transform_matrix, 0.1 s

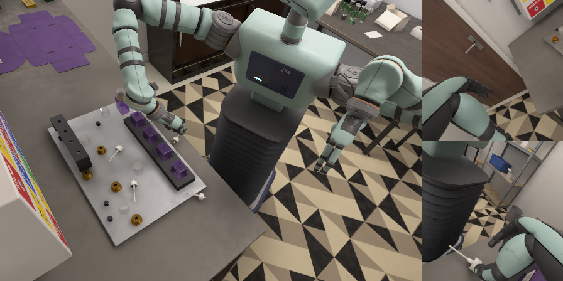R 384 -208 64, -26 -4 -96, -15 99 0, 21, tips 13 15 104, 13 60 105, 5 37 62. L 414 228 310, 0 0 -100, -100 0 0, 81, tips 13 10 103, 18 -89 104, 3 -90 105. Base. Camera 905 119 784, -60 -22 -77, -49 86 14
right matrix: -0.953 -0.146 -0.264 0.384 -0.141 0.989 -0.038 -0.208 0.267 0.001 -0.964 0.064; gripper: 0.021; thumb: 0.013 0.015 0.104; index: 0.013 0.060 0.105; middle: 0.005 0.037 0.062
left matrix: 0.001 -1.000 0.001 0.414 -1.000 -0.001 -0.002 0.228 0.002 -0.001 -1.000 0.310; gripper: 0.081; thumb: 0.013 0.010 0.103; index: 0.018 -0.089 0.104; middle: 0.003 -0.090 0.105
base: 0.000 0.000 0.000

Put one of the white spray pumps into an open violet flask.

right matrix: -0.954 -0.148 -0.260 0.383 -0.144 0.989 -0.038 -0.205 0.263 0.001 -0.965 0.062; gripper: 0.022; thumb: 0.012 0.015 0.104; index: 0.013 0.064 0.105; middle: 0.005 0.037 0.063
left matrix: 0.000 -1.000 0.002 0.413 -1.000 0.000 -0.002 0.227 0.002 -0.002 -1.000 0.311
